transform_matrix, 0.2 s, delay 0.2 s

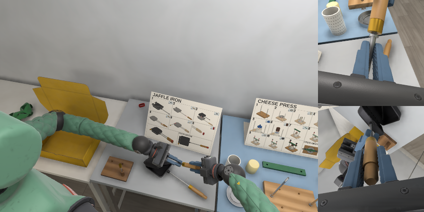R 556 -310 218, 14 81 -57, -55 -42 -72, 20. L 568 -238 170, 16 -93 -34, -95 -5 -30, 8. Base. Camera 45 -408 1136, 61 33 -72, 46 -89 -1
right matrix: 0.821 -0.553 0.140 0.556 -0.419 -0.418 0.806 -0.310 -0.387 -0.721 -0.575 0.218; gripper: 0.020
left matrix: -0.264 -0.951 0.157 0.568 -0.374 -0.049 -0.926 -0.238 0.889 -0.304 -0.343 0.170; gripper: 0.008
base: 0.000 0.000 0.000

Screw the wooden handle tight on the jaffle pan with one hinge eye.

right matrix: 0.072 -0.988 0.140 0.556 -0.590 0.070 0.804 -0.310 -0.804 -0.140 -0.578 0.219; gripper: 0.000
left matrix: -0.264 -0.951 0.159 0.568 -0.374 -0.051 -0.926 -0.238 0.889 -0.304 -0.343 0.170; gripper: 0.000
